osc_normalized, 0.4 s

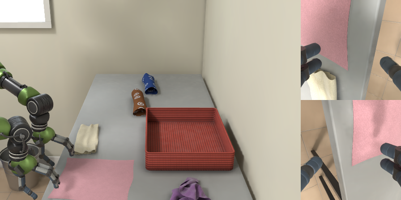R 318 -110 822, 54 -1 -84, 84 -1 54, 79, tips 0 -48 145, 12 47 147, -12 48 146. L 328 106 821, 54 0 -84, -84 1 -54, 80, tips 0 49 145, 12 -48 146, -12 -48 147. Base. Camera 677 -1199 1587, 0 93 -37, 100 0 0

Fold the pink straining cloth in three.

[-0.012, -0.001, -0.159, -0.001, -0.014, 0.000, -0.25, 0.000, 0.010, -0.002, 0.000, -0.012, 0.000, 0.000, -0.015, 0.000, -0.011, -0.002, -0.151, 0.001, -0.013, 0.000, -0.22, 0.000, -0.007, -0.001, 0.000, 0.008, -0.001, 0.000, 0.008, 0.000, 0.000, 0.000, 0.000]
